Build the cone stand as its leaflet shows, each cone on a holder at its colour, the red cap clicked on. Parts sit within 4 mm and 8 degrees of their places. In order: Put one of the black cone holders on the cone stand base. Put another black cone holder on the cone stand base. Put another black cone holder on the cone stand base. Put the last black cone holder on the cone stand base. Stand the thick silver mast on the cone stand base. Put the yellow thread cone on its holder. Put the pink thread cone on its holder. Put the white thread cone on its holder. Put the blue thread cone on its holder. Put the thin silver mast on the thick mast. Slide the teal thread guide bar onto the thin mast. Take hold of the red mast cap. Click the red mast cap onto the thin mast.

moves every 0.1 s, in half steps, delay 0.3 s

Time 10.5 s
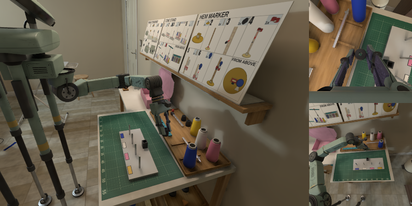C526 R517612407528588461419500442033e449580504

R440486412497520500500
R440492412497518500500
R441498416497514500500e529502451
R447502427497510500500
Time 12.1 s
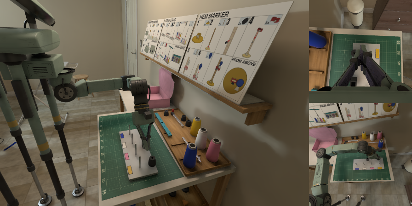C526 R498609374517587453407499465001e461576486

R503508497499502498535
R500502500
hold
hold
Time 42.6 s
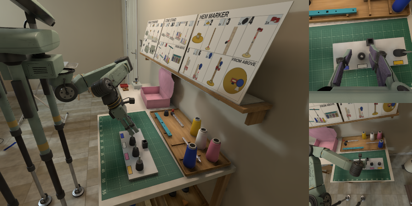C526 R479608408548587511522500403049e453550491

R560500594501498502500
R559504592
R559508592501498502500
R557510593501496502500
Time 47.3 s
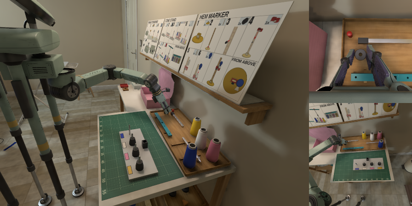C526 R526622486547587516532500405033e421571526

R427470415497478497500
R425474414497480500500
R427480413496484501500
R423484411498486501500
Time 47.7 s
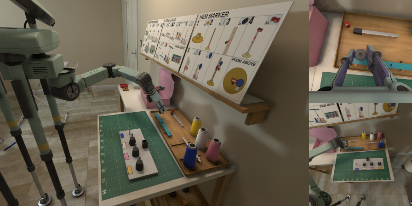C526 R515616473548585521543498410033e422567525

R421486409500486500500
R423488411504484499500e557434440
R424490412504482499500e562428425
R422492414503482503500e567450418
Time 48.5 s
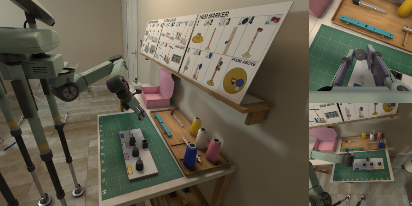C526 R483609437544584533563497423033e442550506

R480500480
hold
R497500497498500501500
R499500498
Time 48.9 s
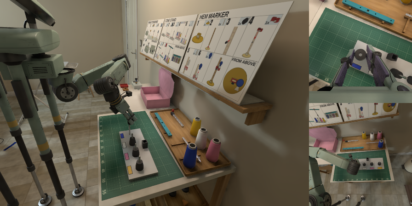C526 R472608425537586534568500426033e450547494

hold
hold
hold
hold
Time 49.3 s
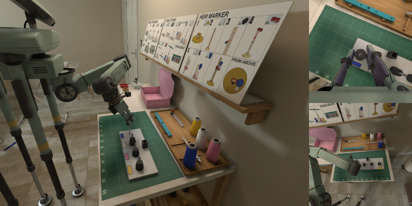C526 R471608424536587534568500427033e451547494

R502506499
R502514499
R500518500
R500518500
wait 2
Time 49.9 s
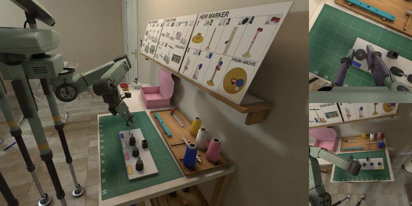C526 R471610424536587534568500427033e451548493

hold
R500524500
R500546500
R502560499
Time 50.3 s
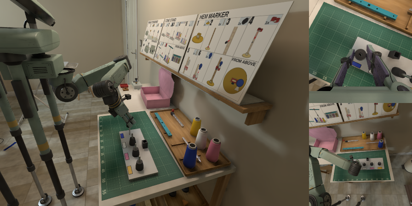C526 R471611424536587534568500427033e452549493

R500558500e505494488
R500546500e501486489
R500528500e502494493
R500514500
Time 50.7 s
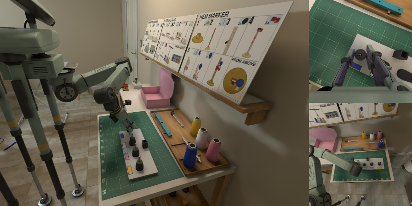C526 R471621424536587534568500427033e453552492

hold
hold
R500502500498500501515
hold
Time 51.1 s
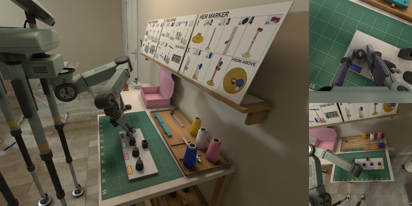C526 R471626424536587534568500427033e454550491

R500502500500500500500
hold
hold
hold
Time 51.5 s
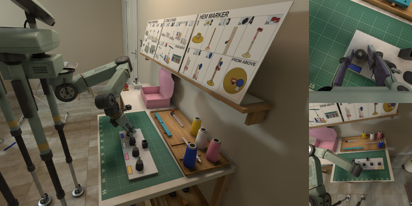C526 R471626424536587534568500427042e454551491

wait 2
R500482500
R500462500
R500442500
R500434500
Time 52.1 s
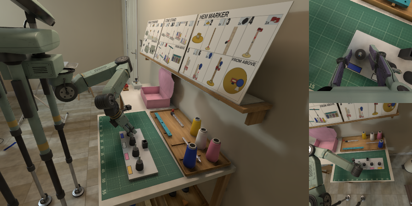C526 R471626424536587534568500427048e454551491

R502438499
R504450502498498501500
R518472511493492501500
R535488525483486499486
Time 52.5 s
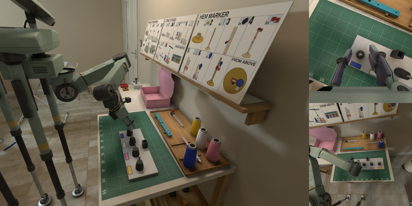C526 R471614424536587534568500427048e451545492

R559502541470476499500
R580508555460468500500
R592512563456462501500
R593512562457460500500e454572566
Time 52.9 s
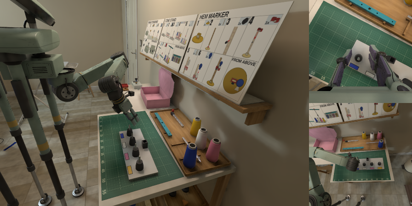C526 R476609427534590529573494432046e447544497

R595512561457458500500e464572550
R598512558459458499500e475568535
R599514559462458499500
R599516559462456496500
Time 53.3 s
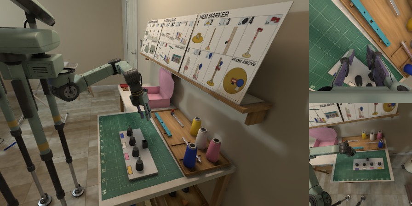C526 R494611440528596508589478459034e437557513

R595518561462458496500
R594520559462460493500
R592522558464462495500
R579520548470470496500
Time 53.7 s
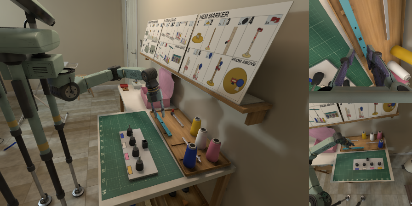C526 R515614452528595490596471495034e433570519

R559514534479482497500
R537510518489490499500
R521506506
R510502499499498498500
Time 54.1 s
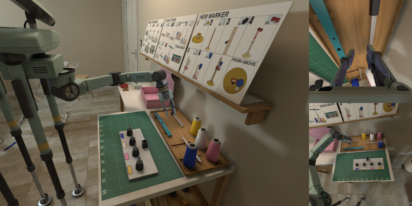C526 R533618464534590475593472526034e432581520

R503500500
hold
hold
hold
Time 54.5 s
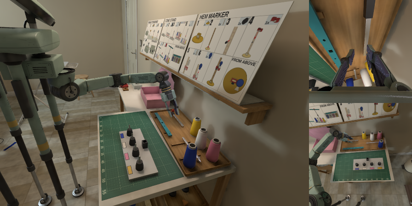C526 R536619465535589472592473529034e434583518

hold
R514510504
R529522509
R533532511
R528536510
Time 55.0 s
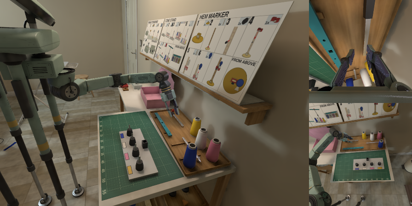C526 R537619466536589472592472529034e434583518

R517534507
R508530503
R501518502
hold
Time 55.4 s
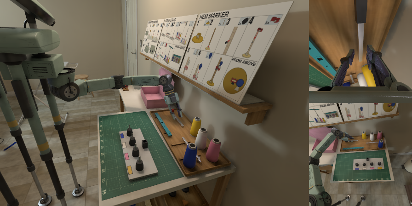C526 R543626468535589472592473529034e437585516

hold
R499500498500500500466
hold
R500500500
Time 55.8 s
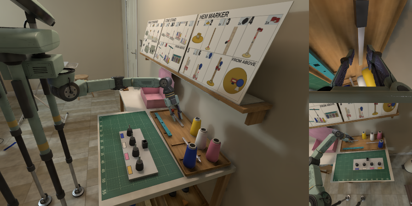C526 R543629468536589472592472529034e437587515

hold
hold
hold
hold
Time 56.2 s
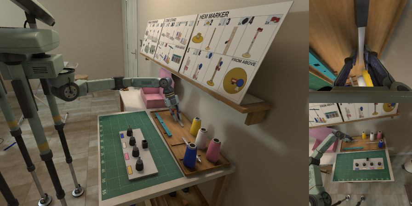C526 R543629468536589472592472529015e437587515

hold
hold
hold
hold
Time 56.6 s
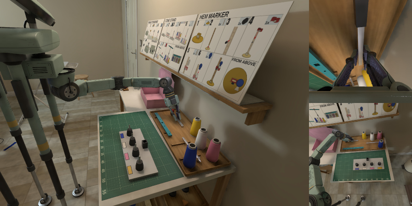C526 R543629468536589472592473529014e437587515

hold
R503502500
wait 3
R500484500
R497468497502502499500
R488460486506512489500
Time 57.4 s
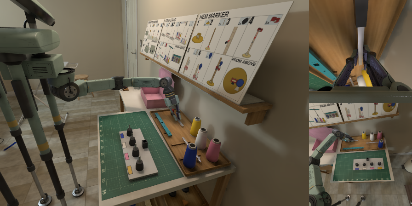C526 R543629468536589472592473529013e437587515

R479462476511524480500
R468464467516534470500
R460462458520542465500
R457464453521544463500
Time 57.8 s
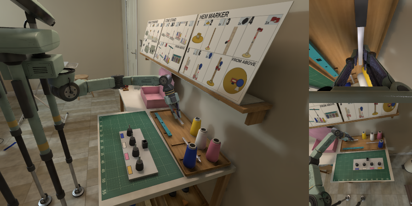C526 R542624467537589473592469525013e437585516

R459468453520546465500
R461472455518546463500
R462472456520546462500
R463474458520546462500
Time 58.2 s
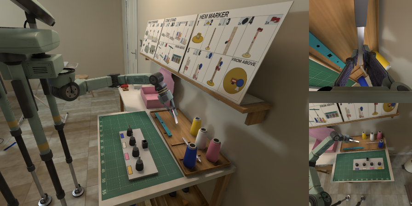C526 R535616459551582473584446495013e428585522

R463478458520548462500
R465482459518546463500
R465482459520546462500
R465482459520548462500
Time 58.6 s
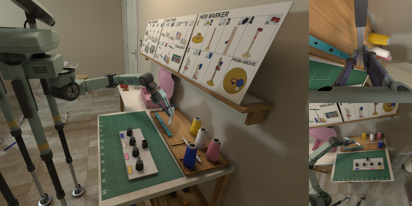C526 R527610449561571465559429461013e421587526

R466482461518548463500
R467484459518546463500
R466486458518546463500
R466488458518548463500
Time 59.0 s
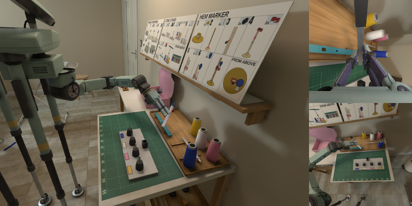C526 R519606441565559453521426436013e414592528

R467490459517548461500
R468490457518548460500
R468492457517548459500
R469494458516546460500
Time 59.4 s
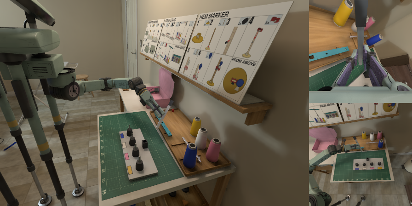C526 R512603432562549438478435427013e410595529

R469496455516548460500
R467498452516548460500
R464502449517546461500
R459504443516544460500
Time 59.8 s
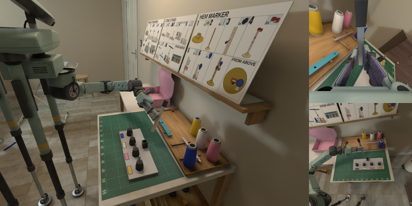C526 R505601423551541425438457434013e410602528

R459506443514542464500
R465508454510532475500
R479506473507518486500
R488504486503510492500
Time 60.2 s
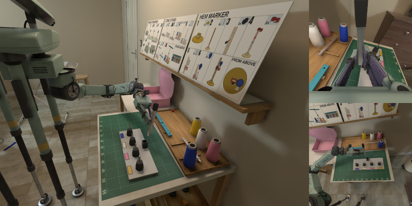C526 R498601413536538415411485456013e414608524

R495502494
hold
hold
hold
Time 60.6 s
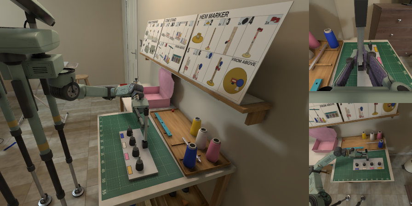C526 R492603406526539412404500471013e418611521

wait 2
R500502503499502498500
R498506504
R498512504
R498516501
R500512500
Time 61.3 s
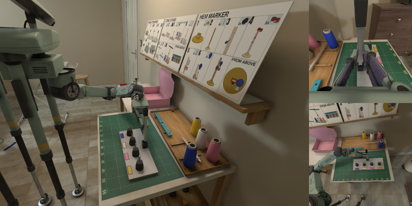C526 R492603405526538411404500472013e418611521

hold
hold
hold
R500518500
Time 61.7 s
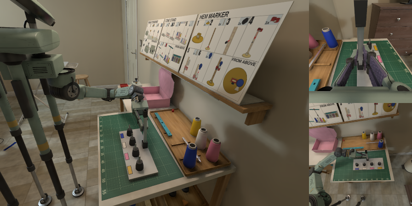C526 R492606406525538411404500473013e416614520

R500534500
R500536500
R500526500
R500514500
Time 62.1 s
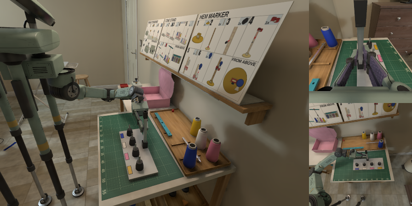C526 R492608406525538411404500473013e416614520

hold
hold
hold
R500500500500500500516
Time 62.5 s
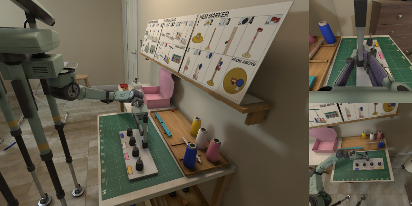C526 R492613406526538411404500473013e414617520

hold
hold
hold
hold
hold
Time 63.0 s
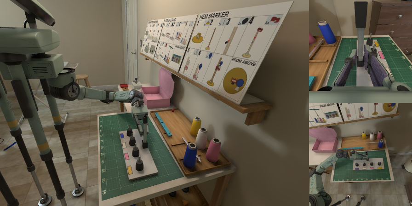C526 R492613406526538411404500472022e414617519

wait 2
R494492518e486508502
R492484536e475506508
R497482542500496500500
R509484537501490502540
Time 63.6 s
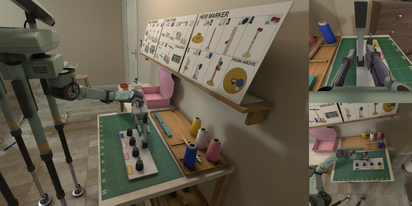C526 R492613406525538411404500473029e414617520

R536488538505476506540
R565488544509460511540
R586488547510450512538
R599490549510444512500
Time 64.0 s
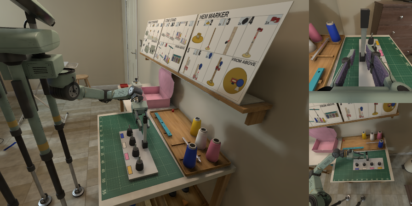C526 R492609414530539413406500467031e409617522

R607492547510444512500e549424502
R610494542510444512500e565440486
R607500537513444512500e574454473
R605506536513440512500e579458463
